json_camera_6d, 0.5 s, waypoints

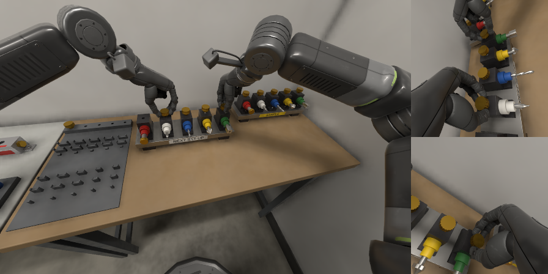R 63 -103 459, -8 69 72, -20 -72 67, 18, tips 14 30 124, 24 63 125, 6 63 125, -9 40 58, -21 41 53. L -126 -78 418, -8 69 72, -77 41 -48, 19, tips 15 -30 124, 24 -64 126, 6 -63 125, -10 -41 58, -22 -41 53. Base. Head -15 31. Camera 362, 7 -69 -72
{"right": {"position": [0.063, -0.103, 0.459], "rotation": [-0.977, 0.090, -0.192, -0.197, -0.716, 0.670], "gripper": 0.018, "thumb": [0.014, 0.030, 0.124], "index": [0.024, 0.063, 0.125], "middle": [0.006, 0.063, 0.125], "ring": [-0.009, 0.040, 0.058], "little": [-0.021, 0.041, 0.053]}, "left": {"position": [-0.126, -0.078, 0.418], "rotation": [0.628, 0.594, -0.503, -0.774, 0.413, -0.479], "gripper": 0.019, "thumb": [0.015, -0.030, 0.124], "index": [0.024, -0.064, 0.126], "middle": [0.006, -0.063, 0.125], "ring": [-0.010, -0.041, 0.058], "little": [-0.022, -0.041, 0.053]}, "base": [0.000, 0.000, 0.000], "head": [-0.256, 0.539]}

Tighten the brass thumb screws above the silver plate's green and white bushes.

{"right": {"position": [0.063, -0.104, 0.460], "rotation": [-0.991, -0.129, 0.026, 0.110, -0.711, 0.695], "gripper": 0.021, "thumb": [0.014, 0.028, 0.124], "index": [0.024, 0.065, 0.125], "middle": [0.006, 0.065, 0.125], "ring": [-0.009, 0.040, 0.058], "little": [-0.022, 0.040, 0.053]}, "left": {"position": [-0.126, -0.078, 0.418], "rotation": [0.366, 0.691, -0.623, -0.928, 0.222, -0.299], "gripper": 0.021, "thumb": [0.015, -0.029, 0.124], "index": [0.024, -0.066, 0.126], "middle": [0.006, -0.065, 0.125], "ring": [-0.010, -0.041, 0.058], "little": [-0.022, -0.040, 0.053]}, "base": [0.000, 0.000, 0.000], "head": [-0.256, 0.539]}
